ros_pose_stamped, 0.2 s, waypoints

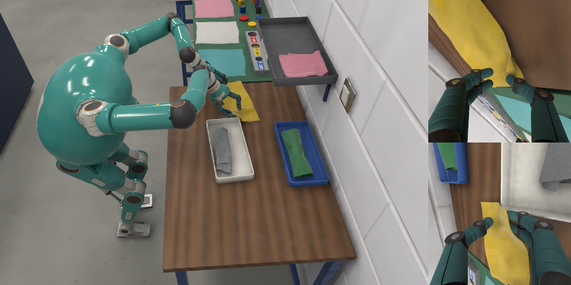R 601 -47 61, 58 -5 -81, -81 -12 -57, 22, tips 0 -20 145, 12 19 146, -12 19 146. L 559 167 37, 64 5 -77, -67 52 -53, 21, tips 0 20 146, 12 -19 147, -12 -19 147. Base. Camera 451 -1133 1045, 4 68 -74, 100 -6 -1
right_pose: {position: {x: 0.6013, y: -0.0472, z: 0.0608}, orientation: {x: -0.706, y: 0.638, z: -0.246, w: 0.185}}
right_gripper: {position: 0.0220}
right_thumb: {thumb_x: 0.0000, thumb_y: -0.0199, thumb_z: 0.1454}
right_index: {index_x: 0.0115, index_y: 0.0190, index_z: 0.1465}
right_middle: {middle_x: -0.0115, middle_y: 0.0194, middle_z: 0.1463}
left_pose: {position: {x: 0.5590, y: 0.1668, z: 0.0369}, orientation: {x: -0.465, y: 0.817, z: -0.147, w: 0.308}}
left_gripper: {position: 0.0215}
left_thumb: {thumb_x: 0.0000, thumb_y: 0.0197, thumb_z: 0.1456}
left_index: {index_x: 0.0115, index_y: -0.0189, index_z: 0.1466}
left_middle: {middle_x: -0.0115, middle_y: -0.0189, middle_z: 0.1468}
base: {forward: 0.0000, left: 0.0000, turn_left: 0.000}

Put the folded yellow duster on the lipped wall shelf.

right_pose: {position: {x: 0.5963, y: -0.0479, z: 0.0638}, orientation: {x: -0.706, y: 0.638, z: -0.246, w: 0.185}}
right_gripper: {position: 0.0230}
right_thumb: {thumb_x: 0.0000, thumb_y: -0.0205, thumb_z: 0.1456}
right_index: {index_x: 0.0115, index_y: 0.0200, index_z: 0.1464}
right_middle: {middle_x: -0.0115, middle_y: 0.0195, middle_z: 0.1463}
left_pose: {position: {x: 0.5570, y: 0.1669, z: 0.0409}, orientation: {x: -0.465, y: 0.817, z: -0.147, w: 0.308}}
left_gripper: {position: 0.0229}
left_thumb: {thumb_x: 0.0000, thumb_y: 0.0206, thumb_z: 0.1453}
left_index: {index_x: 0.0115, index_y: -0.0193, index_z: 0.1465}
left_middle: {middle_x: -0.0115, middle_y: -0.0195, middle_z: 0.1465}
base: {forward: 0.0002, left: -0.0001, turn_left: 0.000}
